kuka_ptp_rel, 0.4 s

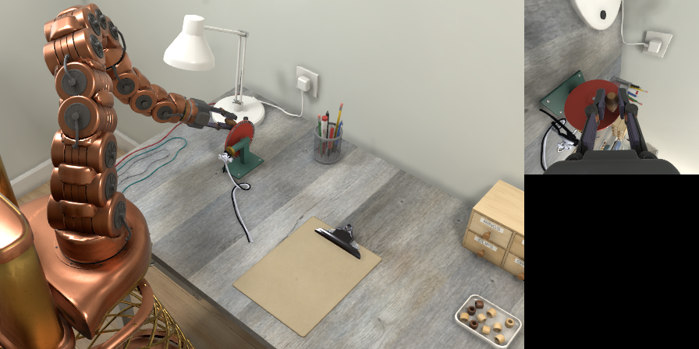R joints -32 14 -13 33 73 -13 80, 599 109 130, 78 -36 -50, 54 -1 84, 20. Torso joints 582. Camera -445 -968 1275, 55 50 -67, 67 -74 0

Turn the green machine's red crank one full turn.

PTP_REL {A1 -0.13, A2 -0.12, A3 0.03, A4 0.07, A5 0.23, A6 0.08, A7 -0.23}
GRIP(42.5)
